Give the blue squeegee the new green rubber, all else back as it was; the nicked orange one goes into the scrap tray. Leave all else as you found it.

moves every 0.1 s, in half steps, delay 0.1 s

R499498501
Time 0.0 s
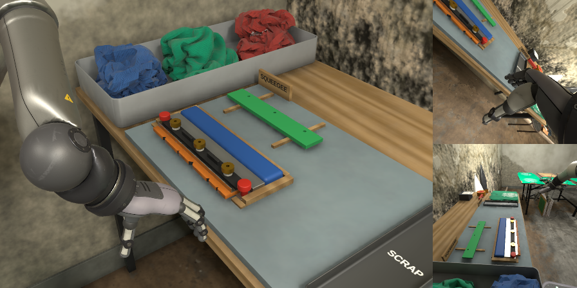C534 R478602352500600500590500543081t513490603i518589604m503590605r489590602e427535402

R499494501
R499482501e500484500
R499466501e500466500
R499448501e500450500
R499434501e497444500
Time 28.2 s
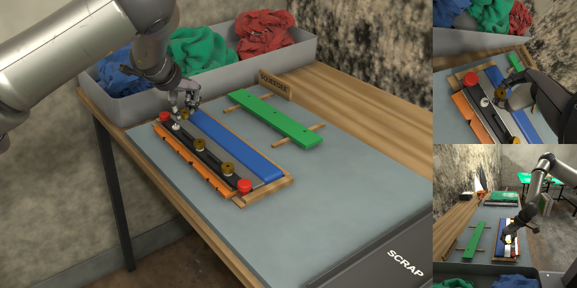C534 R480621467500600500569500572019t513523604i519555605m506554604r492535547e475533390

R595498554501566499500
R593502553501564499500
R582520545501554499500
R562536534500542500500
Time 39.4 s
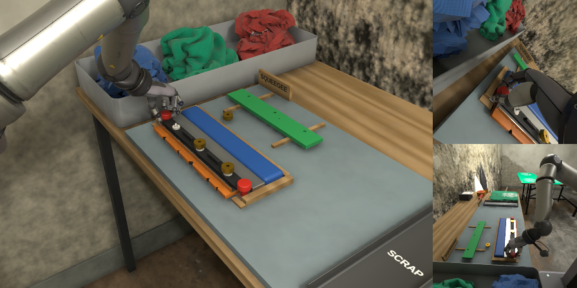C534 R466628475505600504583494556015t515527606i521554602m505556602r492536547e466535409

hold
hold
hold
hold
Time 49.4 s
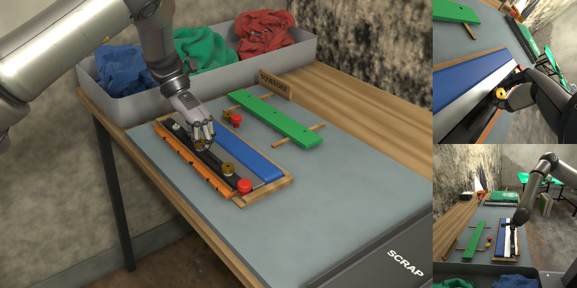C534 R488624442500600500569500428019t512522605i520554605m505554606r492534555e470533401

Rt503524491i498489496m499487494r500500497
R500500500500496500500t503522492i498490496m500488495
R500500500500480500500r500500498
R500500500500456500500r500500498
R500498500500428500500t502523492m499488495r500500498
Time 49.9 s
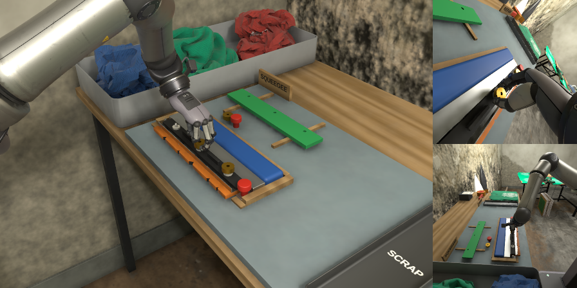C534 R488624442500600500571500430018t513523604i521553605m505554605r492534551e470532401

R500498500500406500500t502526490i497488496m499487494r500500498
R501500501500390500500t502529488i497487496m499485494r500500498
R500500500500380500500t503531487i497486495m499485493r500501498
R499500501500374500500i498486495
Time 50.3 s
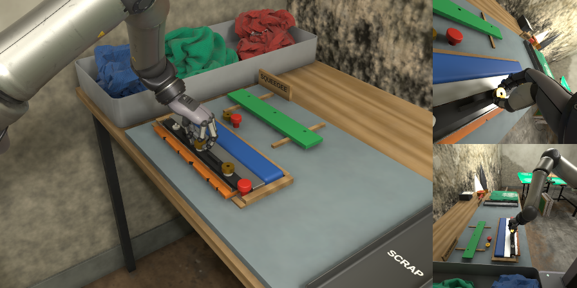C534 R488624442500600500595500468018t513523604i520553605m505553605r492534549e470528395

R499500501500380500500
R497500500499412499500
Rt501531487m501487494r500501499
hold
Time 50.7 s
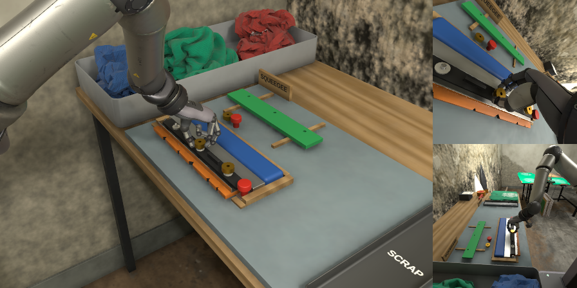C534 R488624442500600500595500532017t515523605i520553605m503552605r492535548e471525384

R499500501500494500500
Rt499530487r499501500
Rt497523491i499489496m501490496
Rt497522492i499490496m501491496
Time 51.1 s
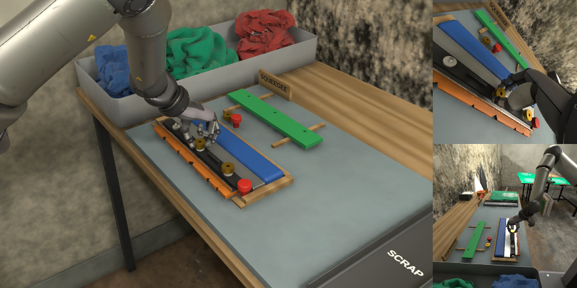C534 R488624442500600500592500540017t515523605i520553605m503552605r492536547e471524382

R500498500t499511497i499495498m501495498
Rt502500500i499500500m499499500r501499500
R501498501t502499500i499502500m499500499
R503498503t502498500i500503500m499502499
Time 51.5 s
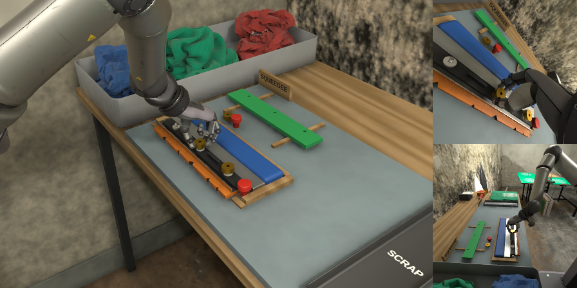C534 R488624442500600500592500540019t513522605i520554605m504553606r491536547e471524382

R506498506t501497500i500504500m500503500
R509498505t500494499i500508500m500509500r500500502
R510498507t499491499i500509500m501511500r500499504
R510498507t499493499r500499506e506506497
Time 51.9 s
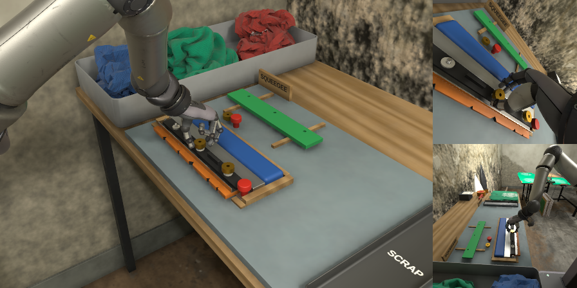C534 R489624442500600500592500540028t514517605i520558605m503557605r492535547e471524382

R514500503t498495500m502505500r500499505
R520502497t499500500r500499504
R525504494t499503500
R530502495500498500500t499505500r500500502
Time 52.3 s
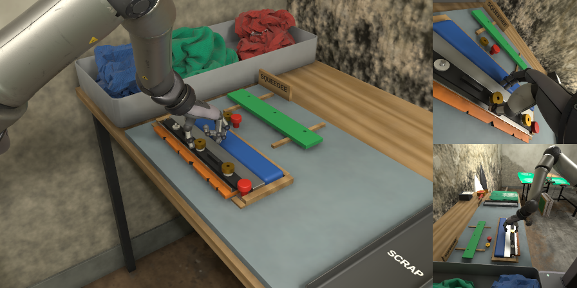C534 R491624443500600500592500540045t513508604i520565605m505566605r492534554e472525382

R531502502t499508500
R530500512t499511500
R523500522t501513500
R513500529t504514500
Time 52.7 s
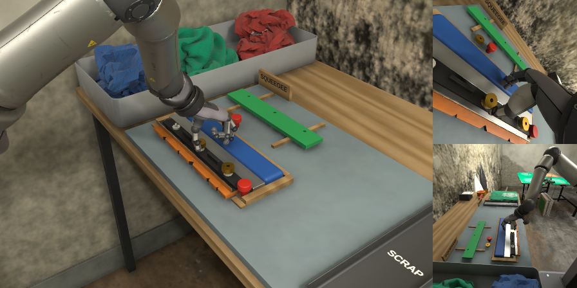C534 R496625442500600500591500541048t509505604i520565605m505566605r492534555e473526381

R501498531500498500500t506511500
R488498530t507507500
R478500520t507502501
R472500512t505498501
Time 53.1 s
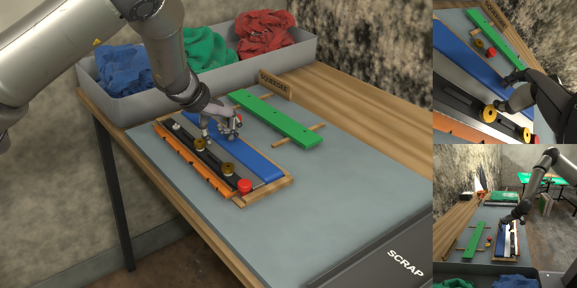C534 R498625446500600500591500542032t511521604i520565605m505566605r492534555e473527384

R470500499t503495501
R470498491500498500500t502492501
R473498482t500490501
R481500474t497488501
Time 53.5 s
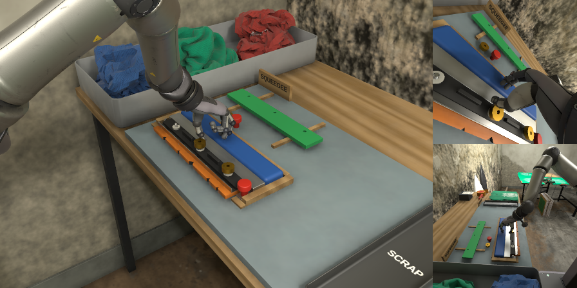C534 R494625448500600500591500542030t518523604i520565605m505566605r492534555e472526385

R492500470t494487501
R506500470t492488500
R518500478t490492499
R528500488500498497500t489498499
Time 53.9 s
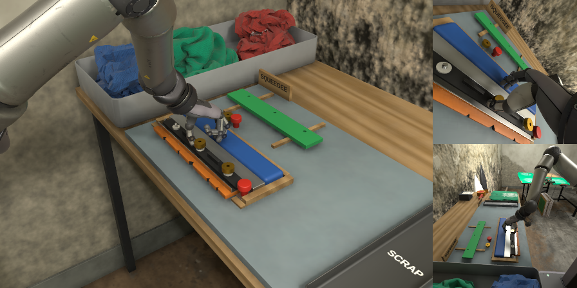C534 R491625444499600500590501543044t520509605i520565605m505566605r492534555e472525383

R531498499t491503499
R529498511t494507500
R523498519500498500500t497509500
R513498527t501511500
